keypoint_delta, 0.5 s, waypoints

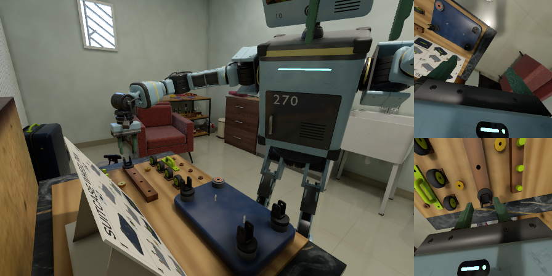R -335 319 782, 1 100 0, -79 0 -62, 45. L 242 -74 370, 0 100 0, 83 0 -56, 110. Base. Camera 439, 1 31 95, 100 -3 0

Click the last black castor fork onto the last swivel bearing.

R486517512500501499499500500 L500500500500500500501500500 B500500500
